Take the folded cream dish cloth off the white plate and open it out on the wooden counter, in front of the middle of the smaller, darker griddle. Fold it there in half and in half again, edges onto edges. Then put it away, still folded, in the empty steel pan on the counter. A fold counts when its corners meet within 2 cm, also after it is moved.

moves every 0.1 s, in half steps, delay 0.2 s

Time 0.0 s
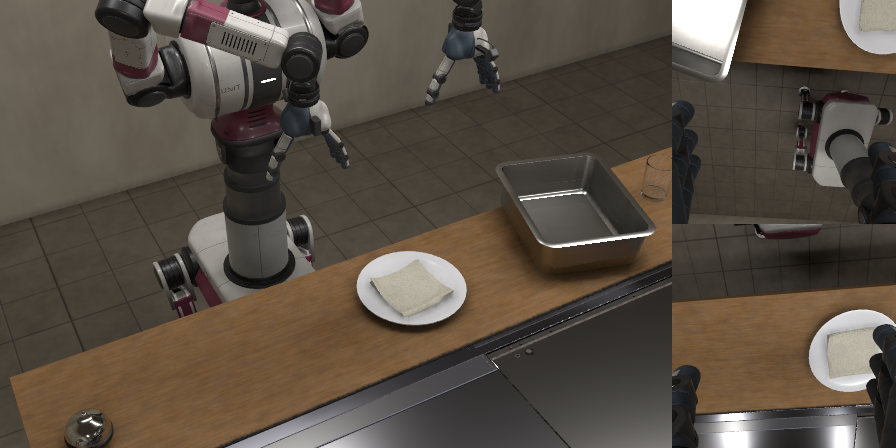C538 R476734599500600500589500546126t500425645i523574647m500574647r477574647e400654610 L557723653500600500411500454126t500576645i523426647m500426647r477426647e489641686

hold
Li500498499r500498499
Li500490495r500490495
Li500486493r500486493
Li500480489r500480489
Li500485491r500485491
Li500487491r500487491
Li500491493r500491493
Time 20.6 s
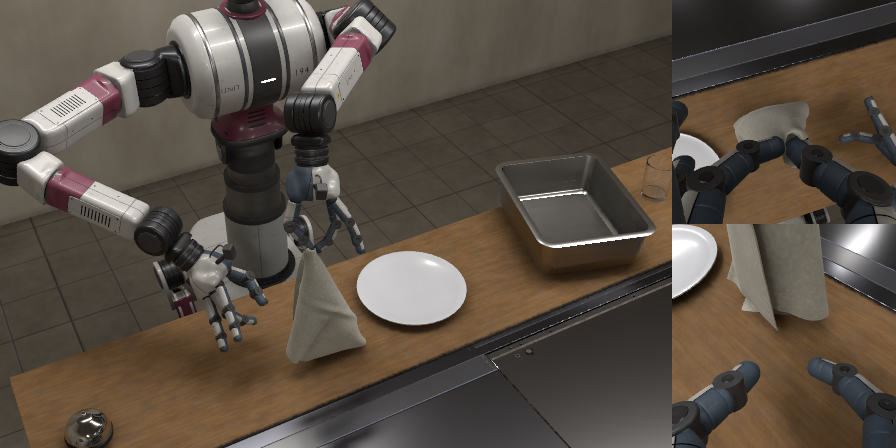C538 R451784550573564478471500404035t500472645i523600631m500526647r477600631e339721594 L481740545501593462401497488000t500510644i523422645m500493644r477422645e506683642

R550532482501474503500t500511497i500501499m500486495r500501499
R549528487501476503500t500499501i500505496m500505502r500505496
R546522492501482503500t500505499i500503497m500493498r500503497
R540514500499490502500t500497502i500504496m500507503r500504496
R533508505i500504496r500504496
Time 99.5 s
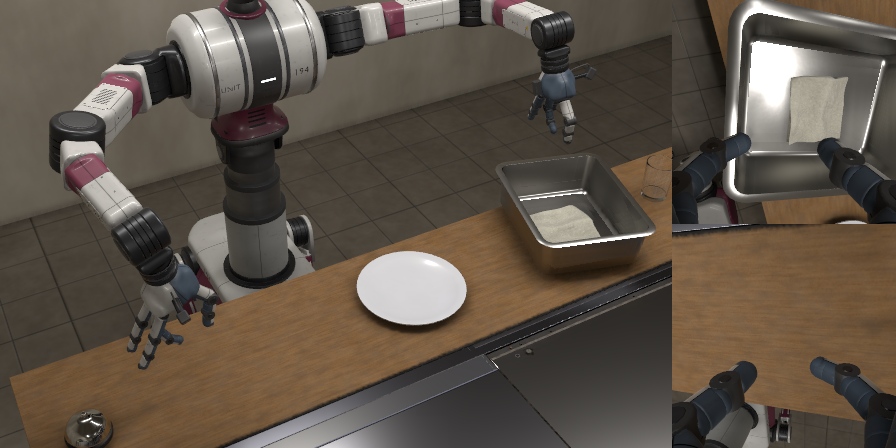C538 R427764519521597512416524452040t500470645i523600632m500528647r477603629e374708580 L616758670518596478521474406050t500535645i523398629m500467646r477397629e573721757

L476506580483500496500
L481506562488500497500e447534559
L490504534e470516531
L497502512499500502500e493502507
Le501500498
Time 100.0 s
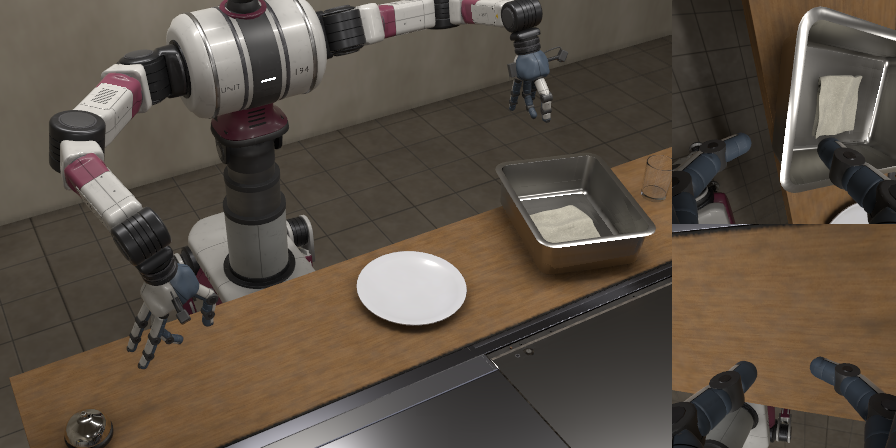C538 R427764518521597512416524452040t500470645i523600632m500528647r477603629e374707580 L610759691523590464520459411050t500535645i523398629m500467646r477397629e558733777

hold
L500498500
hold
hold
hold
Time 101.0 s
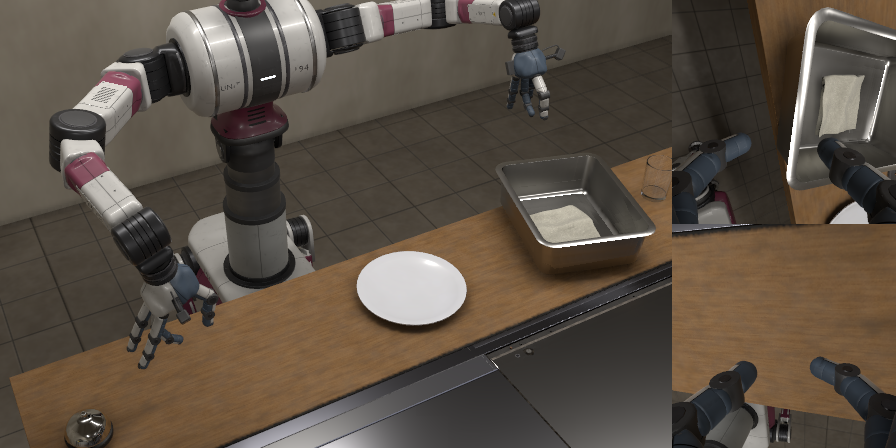C538 R427764519521597512416524452040t500470645i523600632m500528647r477603629e374707580 L610759691522590464520459411050t500535645i523398629m500467646r477397629e558733777

hold
hold
hold
hold
hold
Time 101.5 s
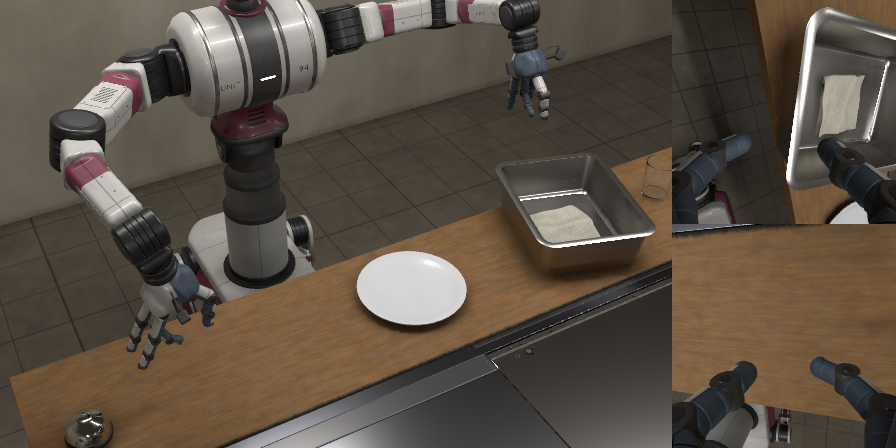C538 R427764518521597512416524452040t500470645i523600632m500528647r477603629e374707580 L610759691522590464520459411050t500535645i523398629m500467646r477397629e558733777

hold
hold
hold
hold
hold
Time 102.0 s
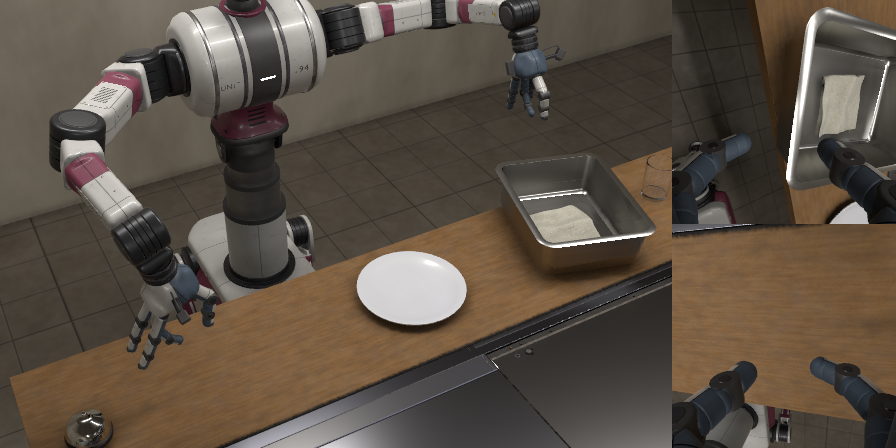C538 R427764518521597512416524452040t500470645i523600632m500528647r477603629e374707580 L610759691522590464520459411050t500535645i523398629m500467646r477397629e558733777

done
